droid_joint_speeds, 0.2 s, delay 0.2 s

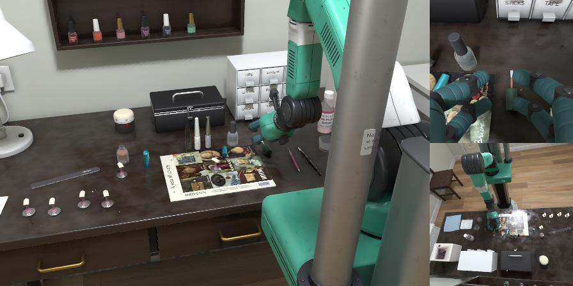R joints -1 50 133 -4 -51 90, 588 26 815, 74 7 -67, 9 -100 -1, 25, tips 18 -20 146, 18 21 147, -18 20 146, -18 -20 146. Torso joints 774. Camera -458 405 1459, 83 -19 -52, -23 -97 -1

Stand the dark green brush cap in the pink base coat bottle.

[0.00, 0.00, 0.00, 0.00, 0.00, 0.00, 0.80, 0.000, 0.000, 0.000, 0.000, 0.000, 0.000, 0.000, 0.000, 0.000, 0.000, 0.000, 0.000, 0.000]
